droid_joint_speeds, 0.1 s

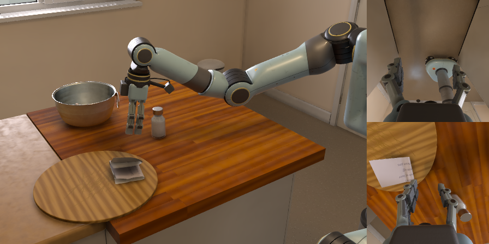R joints 63 25 59 12 -112 5, 627 -483 1007, 15 -7 -99, -34 -94 2, 49. L joints 53 0 54 0 -111 0, 608 241 856, -10 0 -99, 0 -100 0, 104. Torso joints 422. Camera 1105 507 1565, -50 -75 -45, -83 55 0

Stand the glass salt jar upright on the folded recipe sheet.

[-0.69, 0.39, 1.33, 0.49, 0.01, 0.56, 0.45, -0.01, -0.01, 0.02, -0.01, -0.01, 0.00, 0.00, 0.000]
